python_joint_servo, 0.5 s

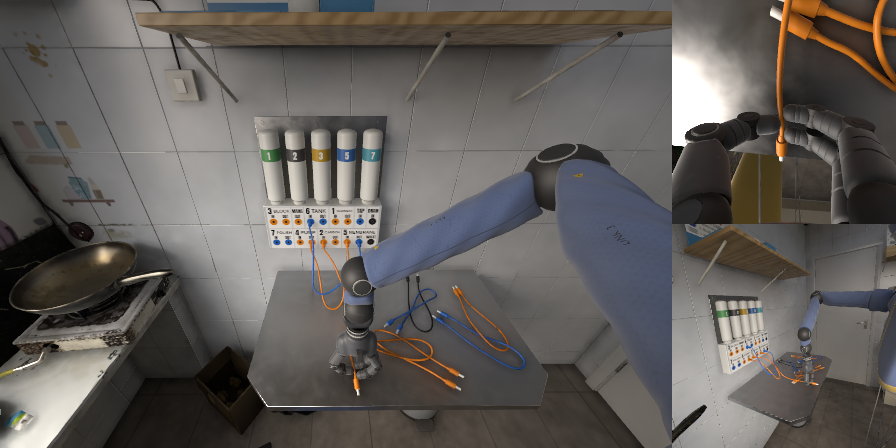R joints 100 14 -125 119 -57 -3 -92, 553 7 17, -5 -1 -100, 20 -98 0, 2, tips 0 -15 158, 15 8 160, -15 11 160. Torso joints 710. Base. Head 7 31. Camera 147 8 769, 85 11 -52, 13 -99 0
arm.servo_j([1.749, 0.245, -2.178, 2.071, -0.994, -0.055, -1.604])
arm.gripper.move(0.002)
arm.move_thumb(0.000, -0.015, 0.158)
arm.move_index(0.015, 0.008, 0.160)
arm.move_middle(-0.015, 0.011, 0.160)
torso.move(0.710)
base.move(0.000, 0.000, 0.000)
head.move(0.130, 0.537)

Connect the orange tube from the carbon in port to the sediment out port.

arm.servo_j([1.792, 0.259, -2.148, 2.101, -1.018, -0.014, -1.585])
arm.gripper.move(0.000)
arm.move_thumb(0.000, -0.013, 0.157)
arm.move_index(0.015, 0.006, 0.159)
arm.move_middle(-0.015, 0.009, 0.158)
head.move(0.129, 0.538)
